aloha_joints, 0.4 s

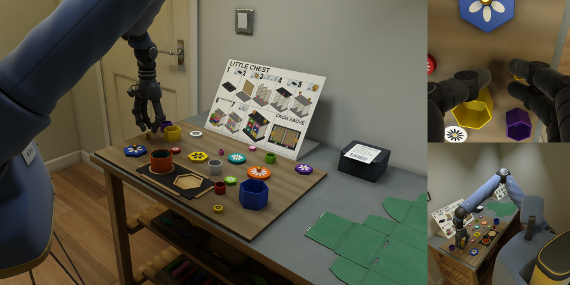R joints 133 -5 -108 112 -53 31 93, 502 251 78, -1 0 -100, -47 88 0, 19, tips 0 -21 175, 15 21 177, -15 22 177. Torso joints 429. Base. Camera 300 -876 545, 33 84 -42, 93 -36 2
[2.315, -0.087, -1.885, 1.954, -0.922, 0.550, 1.618, 0.13, 0.000, -0.021, 0.175, 0.015, 0.021, 0.177, -0.015, 0.022, 0.177, 0.429, 0.000, 0.000, 0.000]

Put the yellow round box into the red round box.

[2.298, -0.152, -1.882, 1.885, -0.919, 0.546, 1.623, 0.16, 0.000, -0.025, 0.177, 0.015, 0.023, 0.178, -0.015, 0.023, 0.178, 0.429, 0.000, 0.000, 0.001]
